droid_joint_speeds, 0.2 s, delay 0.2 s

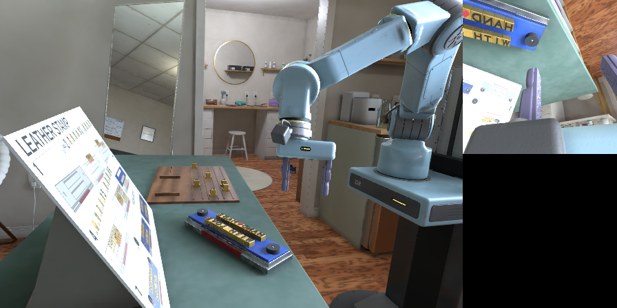R joints -53 53 -49 88 43 66 82, 606 283 142, 12 23 -97, -90 44 0, 60. Torso joints 525. Base. Camera 845 767 312, -24 -95 -21, -97 24 4

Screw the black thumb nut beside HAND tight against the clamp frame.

[0.03, -0.06, 0.01, 0.05, 0.06, 0.09, -0.37, 0.16, -0.001, 0.000, 0.000, 0.00]
